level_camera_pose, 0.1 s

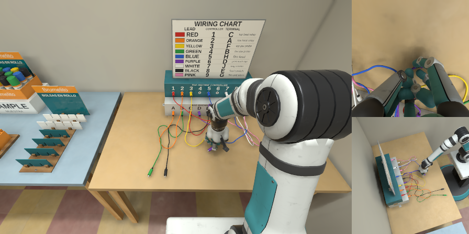R 212 686 493, 16 98 9, -71 5 70, 23, tips 0 25 106, 21 -7 147, 13 18 146, 5 -11 125, 23 9 79. Base. Head 0 45. Camera 1557, 0 71 71, 100 0 0
R553671373516598509429505570023t500500500i500500500m500500500r500500500l500500500 B500500500 E500500

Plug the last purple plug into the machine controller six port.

R553672373514599508429504570031t500504494r507494488l498498513
